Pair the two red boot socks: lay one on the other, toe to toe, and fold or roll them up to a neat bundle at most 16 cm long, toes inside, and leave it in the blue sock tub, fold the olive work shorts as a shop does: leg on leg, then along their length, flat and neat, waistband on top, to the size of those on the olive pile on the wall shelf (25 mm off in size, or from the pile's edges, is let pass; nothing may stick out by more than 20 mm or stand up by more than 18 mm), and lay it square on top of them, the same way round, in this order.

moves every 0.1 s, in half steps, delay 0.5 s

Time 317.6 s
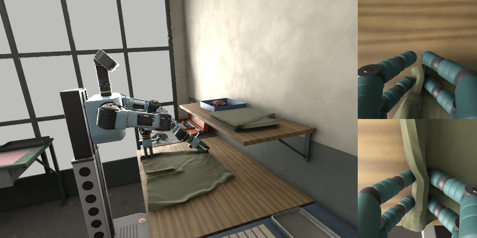C515 R437644555500600501527501404011t518492631i519519631m481516631r481490631e473568491 L538641559575564514518500402003t519511631i519492631m481488632r481515631e447566596

Rt500504498i500495499m500496499r500506497 Lt500492496i500512494m500512494r500491496
Rt500512493i500481494m500482494r500519490 L500502500t500484491i500525486m500524487r500479489
Rt500519488i500470486m500470486r500529480 Lt500477486i500535477m500535478r500468481
Rt500520486i500468483m500467482r500531477 Lt500475485i500537474m500536475r500466478
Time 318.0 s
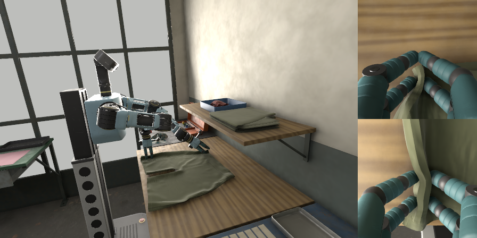C515 R437644554500600501527501404008t518496631i519520631m481518630r481494631e474568490 L538641559575564514518500402000t519507632i519495633m481491633r481512632e448566595

Rt500520487m500469483r500530478
Lt500476485
hold
Lr500467479
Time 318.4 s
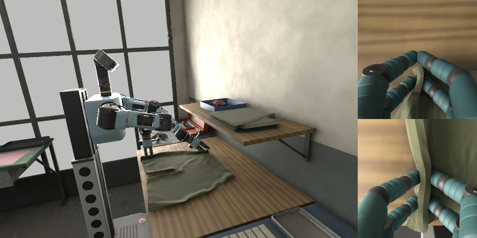C515 R437644554500600501527501404002t518499630i519518630m481517630r481498631e474567490 L538641559575564514518500402000t519505632i519495633m481492632r481510631e448567595

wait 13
R501486494 L501492497
R504468488 L501482494
R505454482 L502474492
R506448477497500499500 L501470490m500535476
R506450472 L501470487
R507452467 L500472486
R508454464 L502476482
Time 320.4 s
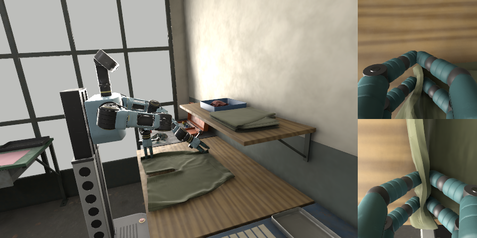C515 R437643553500600501527501404001t518500630i519517630m481516630r481498630e474567490 L538641559575564514518500402000t519504631i519495633m481493632r481510631e448566595

R509454463500500500500 L504476481
R509456463 L503478479
R509456463 L504476481
R509456463 L501478480
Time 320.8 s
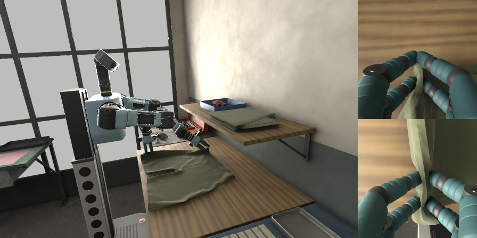C515 R438635550500600500527500404001t518500630i519517630m481516630r481499630e477563487 L538636557575564514518500402000t519504631i519495633m481494632r481510631e448564596

R509456463 L503476479
R509456463 L503476479
R509456463 L503476479
R508454464 L502478482
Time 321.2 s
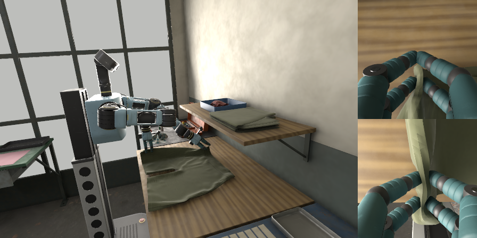C515 R440628544500600500527500404001t518500630i519517630m481516630r481499630e480559482 L539632554575564514518500402000t519504631i519495633m481494632r481510631e449563595

R508454464 L502478482
R508456464 L504478481
R509456463 L503476479
R509456463 L503476479
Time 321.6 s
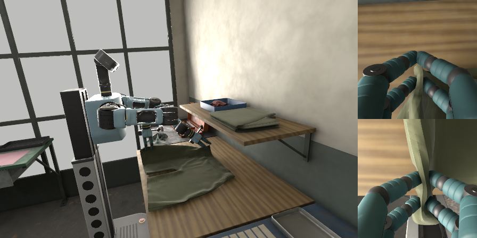C515 R442620538500600500527500404001t518500630i519517630m481516630r481499630e483555476 L540629551575564514518500402000t519504631i519495633m481494632r481510631e450561593

R509456463 L502476482
R508456464 L502478482
R508458461 L501478480
R510460460 L503478479
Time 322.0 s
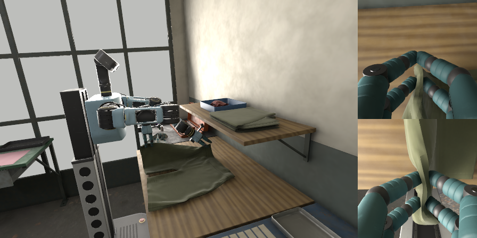C515 R444613532500600500527500404001t518500630i519517630m481516630r481499630e485551470 L541625548575564514518500402000t519504631i519495633m481494632r481510631e451560591

R511462457 L503478479
R511462457 L505480478
R511464457 L504484476
R511464457 L504488473
